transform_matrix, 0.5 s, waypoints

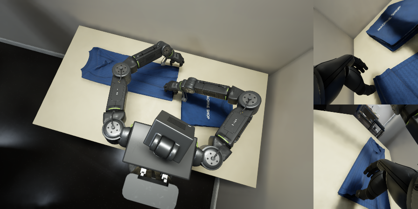R 424 11 108, 0 0 -100, 12 99 0, 46, tips 12 10 105, 18 68 105, 3 69 105, -11 69 102, -23 71 92. L 623 22 108, 6 0 -100, -18 98 -1, 45, tips 13 -11 104, 18 -68 105, 3 -68 105, -11 -69 102, -23 -70 92. Base. Camera 31 31 1156, 26 4 -96, 25 -97 3
right matrix: -0.993 0.118 0.003 0.424 0.118 0.993 -0.002 0.011 -0.003 -0.001 -1.000 0.108; gripper: 0.046; thumb: 0.012 0.010 0.105; index: 0.018 0.068 0.105; middle: 0.003 0.069 0.105; ring: -0.011 0.069 0.102; little: -0.023 0.071 0.092
left matrix: -0.981 -0.182 0.064 0.623 -0.183 0.983 0.000 0.022 -0.063 -0.012 -0.998 0.108; gripper: 0.045; thumb: 0.013 -0.011 0.104; index: 0.018 -0.068 0.105; middle: 0.003 -0.068 0.105; ring: -0.011 -0.069 0.102; little: -0.023 -0.070 0.092
base: 0.000 0.000 0.000

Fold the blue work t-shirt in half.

right matrix: -0.993 0.118 0.003 0.424 0.118 0.993 -0.001 0.013 -0.003 -0.001 -1.000 0.056; gripper: 0.045; thumb: 0.013 0.011 0.105; index: 0.018 0.069 0.105; ring: -0.011 0.070 0.102
left matrix: -0.981 -0.182 0.065 0.624 -0.182 0.983 -0.001 0.023 -0.064 -0.012 -0.998 0.056; thumb: 0.012 -0.010 0.104; ring: -0.011 -0.070 0.102
